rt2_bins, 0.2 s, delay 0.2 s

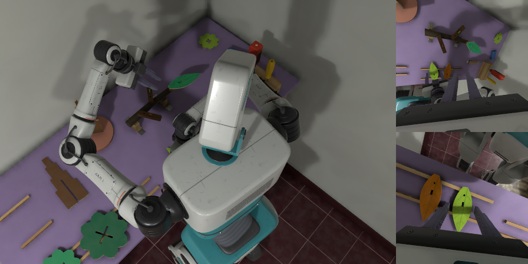R 287 -34 21, 0 0 -100, -39 92 0, 77. L 464 -39 312, -10 -50 -86, 52 -76 39, 24. Base. Camera -269 353 1422, 38 -31 -87, -60 -80 2

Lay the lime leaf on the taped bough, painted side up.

0 128 128 128 128 128 128 148 128 128 128 128 128 128 208 128 128 128
